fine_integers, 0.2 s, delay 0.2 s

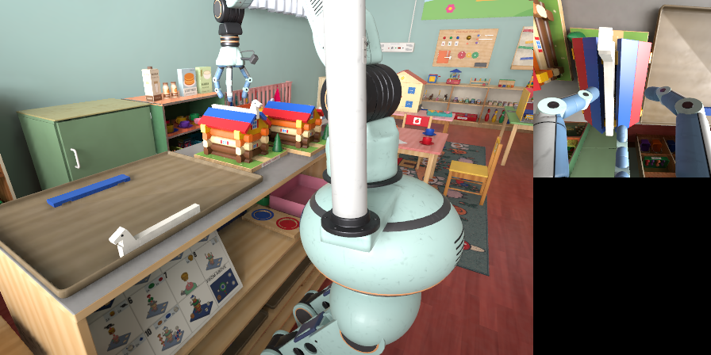R 455 -171 1052, 0 0 -100, 44 90 0, 74, tips 0 -45 147, 39 22 147, -39 23 146. Base. Camera -221 621 1197, 51 -76 -40, -83 -56 1
45517,-17093,105214,7148,30573,-22,7430,0,-4519,14678,3901,2233,14690,-3929,2255,14632,0,0,0

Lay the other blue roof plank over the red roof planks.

48819,-7935,102384,10988,29425,147,7500,0,-4508,14680,3888,2244,14694,-3915,2266,14635,0,-5,1
